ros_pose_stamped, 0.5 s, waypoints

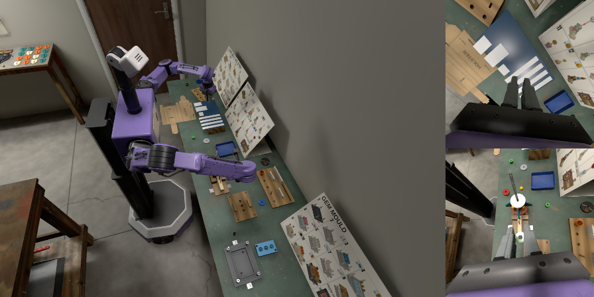R 466 -286 235, -18 56 -81, 95 31 0, 21. L 441 301 202, 6 8 -99, 76 -65 0, 13. Base. Camera 296 -880 1171, 13 61 -78, 99 -16 4
right_pose: {position: {x: 0.4661, y: -0.2859, z: 0.2347}, orientation: {x: -0.560, y: -0.769, z: -0.182, w: 0.248}}
right_gripper: {position: 0.0205}
left_pose: {position: {x: 0.4409, y: 0.3010, z: 0.2016}, orientation: {x: -0.908, y: -0.416, z: -0.045, w: 0.022}}
left_gripper: {position: 0.0127}
base: {forward: 0.0000, left: 0.0000, turn_left: 0.000}

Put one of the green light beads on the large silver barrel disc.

right_pose: {position: {x: 0.4310, y: -0.1845, z: 0.2759}, orientation: {x: -0.410, y: -0.858, z: -0.135, w: 0.277}}
right_gripper: {position: 0.0000}
left_pose: {position: {x: 0.4406, y: 0.3010, z: 0.2018}, orientation: {x: -0.908, y: -0.416, z: -0.045, w: 0.022}}
